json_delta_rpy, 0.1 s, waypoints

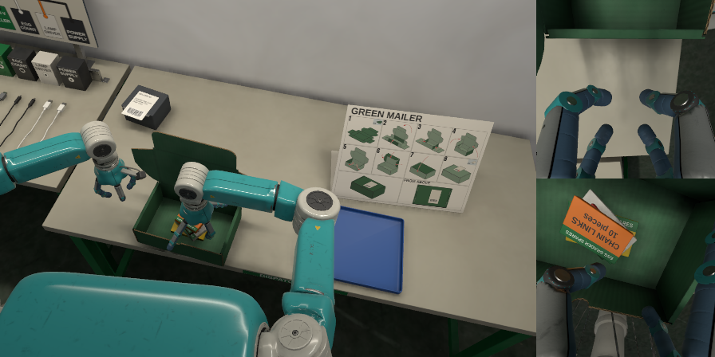R 405 -29 956, -1 0 -100, -64 -77 1, 56, tips 0 -35 123, 95 0 110, 0 35 123, -96 0 108. L 486 206 973, 0 0 -100, -83 -56 0, 43, tips 0 28 123, 28 0 123, 0 -29 124, -28 0 123. Base. Camera -133 -191 1983, 57 -1 -82, 7 -100 6

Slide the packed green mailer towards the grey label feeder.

{"right": {"position": {"x": -4.9, "y": -11.6, "z": 2.7}, "rotation": {"roll": 0.0, "pitch": 0.0, "yaw": 13.1}, "thumb": {"thumb_x": 0.0, "thumb_y": -0.3, "thumb_z": 0.0}, "index": {"index_x": 1.1, "index_y": 0.0, "index_z": -0.8}, "middle": {"middle_x": 0.0, "middle_y": -0.1, "middle_z": -0.1}, "ring": {"ring_x": -0.1, "ring_y": 0.0, "ring_z": -0.1}}, "left": {"position": {"x": -0.5, "y": -0.1, "z": -0.1}, "rotation": {"roll": -0.2, "pitch": -0.2, "yaw": 0.0}, "grip": 0.35, "thumb": {"thumb_x": 0.0, "thumb_y": 0.1, "thumb_z": 0.0}, "index": {"index_x": 0.3, "index_y": 0.0, "index_z": 0.1}, "middle": {"middle_x": 0.0, "middle_y": -0.1, "middle_z": 0.0}, "ring": {"ring_x": -0.3, "ring_y": 0.0, "ring_z": 0.1}}, "base": {"forward": -0.4, "left": 0.0, "turn_left": 0.0}}
